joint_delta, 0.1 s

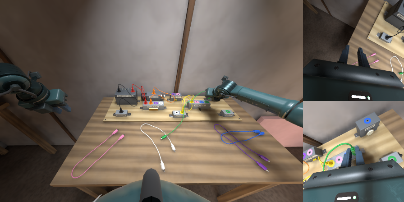R joints 79 53 -88 77 -130 50 -125, 670 -396 115, 68 -17 -71, -25 -97 -1, 13. L joints 98 82 -88 121 -104 83 -126, 438 382 210, 41 11 -90, 26 -97 0, 26. Torso joints 391. Base. Head 0 38. Camera 116 0 511, 79 0 -62, 0 -100 0

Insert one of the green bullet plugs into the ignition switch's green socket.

R497501499500498497501487 B500500500
